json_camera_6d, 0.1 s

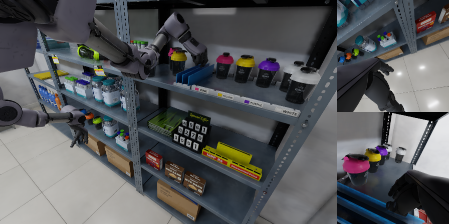R 160 -251 792, 18 65 74, 83 31 -47, 13, tips 15 33 125, 22 61 126, 5 61 125, -11 40 66, -27 38 59. L -559 198 960, -22 97 4, -15 0 -99, 96, tips 15 12 123, 26 -105 124, 5 -106 125, -16 -106 122, -40 -102 103. Base. Camera 1529, 3 -86 -50
{"right": {"position": [0.160, -0.251, 0.792], "rotation": [0.534, -0.694, 0.482, 0.825, 0.306, -0.474], "gripper": 0.013, "thumb": [0.015, 0.033, 0.125], "index": [0.022, 0.061, 0.126], "middle": [0.005, 0.061, 0.125], "ring": [-0.011, 0.040, 0.066], "little": [-0.027, 0.038, 0.059]}, "left": {"position": [-0.559, 0.198, 0.960], "rotation": [0.964, 0.225, -0.144, -0.149, 0.003, -0.989], "gripper": 0.096, "thumb": [0.015, 0.012, 0.123], "index": [0.026, -0.105, 0.124], "middle": [0.005, -0.106, 0.125], "ring": [-0.016, -0.106, 0.122], "little": [-0.040, -0.102, 0.103]}, "base": [0.000, 0.000, 0.000]}

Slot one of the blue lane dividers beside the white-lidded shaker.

{"right": {"position": [0.162, -0.243, 0.799], "rotation": [0.532, -0.694, 0.484, 0.827, 0.306, -0.471], "gripper": 0.013, "thumb": [0.015, 0.033, 0.124], "index": [0.021, 0.060, 0.125], "middle": [0.005, 0.061, 0.125], "ring": [-0.011, 0.040, 0.066], "little": [-0.027, 0.038, 0.059]}, "left": {"position": [-0.559, 0.198, 0.960], "rotation": [0.964, 0.225, -0.144, -0.149, 0.003, -0.989], "gripper": 0.096, "thumb": [0.015, 0.012, 0.123], "index": [0.026, -0.105, 0.124], "middle": [0.005, -0.106, 0.125], "ring": [-0.016, -0.106, 0.122], "little": [-0.040, -0.102, 0.103]}, "base": [0.000, 0.000, 0.000]}
